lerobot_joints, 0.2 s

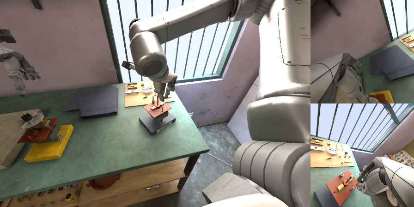R joints 121 68 -102 126 -91 100 -46, 466 -248 197, 3 -3 -100, 50 -87 4, 3, tips 17 41 134, 26 59 135, 6 60 135, -12 47 60. L joints 77 57 -44 115 66 -99 66, 659 190 275, 0 0 -100, -100 0 0, 104, tips 9 10 133, 25 -112 135, 6 -113 135, -11 -113 131. Torso joints 629. Base. Head -27 41. Camera 131 -39 496, 67 -35 -65, -46 -89 0
{"right_j1.pos": 120.8, "right_j2.pos": 68.5, "right_j3.pos": -102.4, "right_j4.pos": 126.2, "right_j5.pos": -91.4, "right_j6.pos": 99.5, "right_j7.pos": -45.9, "right_grip.pos": 3, "right_thumb_x.pos": 16.9, "right_thumb_y.pos": 40.5, "right_thumb_z.pos": 133.7, "right_index_x.pos": 25.9, "right_index_y.pos": 59.4, "right_index_z.pos": 135.0, "right_middle_x.pos": 6.1, "right_middle_y.pos": 60.2, "right_middle_z.pos": 134.8, "right_ring_x.pos": -11.5, "right_ring_y.pos": 46.8, "right_ring_z.pos": 60.2, "left_j1.pos": 77.3, "left_j2.pos": 57.4, "left_j3.pos": -43.9, "left_j4.pos": 115.1, "left_j5.pos": 66.4, "left_j6.pos": -99.2, "left_j7.pos": 66.1, "left_grip.pos": 100, "left_thumb_x.pos": 8.8, "left_thumb_y.pos": 9.9, "left_thumb_z.pos": 133.1, "left_index_x.pos": 24.9, "left_index_y.pos": -112.5, "left_index_z.pos": 134.8, "left_middle_x.pos": 6.5, "left_middle_y.pos": -112.5, "left_middle_z.pos": 135.3, "left_ring_x.pos": -11.4, "left_ring_y.pos": -113.3, "left_ring_z.pos": 131.3, "t1.pos": 628.7, "forward.pos": 0.0, "left.pos": 0.0, "turn_left.pos": 0.0, "pan.pos": -27.2, "tilt.pos": 40.6}

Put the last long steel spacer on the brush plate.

{"right_j1.pos": 119.6, "right_j2.pos": 67.9, "right_j3.pos": -102.7, "right_j4.pos": 126.9, "right_j5.pos": -92.3, "right_j6.pos": 98.9, "right_j7.pos": -44.5, "right_grip.pos": 0, "right_thumb_x.pos": 16.9, "right_thumb_y.pos": 49.4, "right_thumb_z.pos": 131.3, "right_index_x.pos": 24.7, "right_index_y.pos": 54.4, "right_index_z.pos": 133.2, "right_middle_x.pos": 6.1, "right_middle_y.pos": 55.3, "right_middle_z.pos": 131.9, "right_ring_x.pos": -11.6, "right_ring_y.pos": 46.9, "right_ring_z.pos": 60.3, "left_j1.pos": 77.3, "left_j2.pos": 57.5, "left_j3.pos": -43.9, "left_j4.pos": 115.2, "left_j5.pos": 66.5, "left_j6.pos": -99.3, "left_j7.pos": 66.2, "left_grip.pos": 100, "left_thumb_x.pos": 8.8, "left_thumb_y.pos": 9.9, "left_thumb_z.pos": 133.1, "left_index_x.pos": 24.9, "left_index_y.pos": -112.5, "left_index_z.pos": 134.8, "left_middle_x.pos": 6.5, "left_middle_y.pos": -112.5, "left_middle_z.pos": 135.3, "left_ring_x.pos": -11.4, "left_ring_y.pos": -113.3, "left_ring_z.pos": 131.3, "t1.pos": 628.8, "forward.pos": 0.0, "left.pos": 0.0, "turn_left.pos": 0.0, "pan.pos": -27.2, "tilt.pos": 40.6}
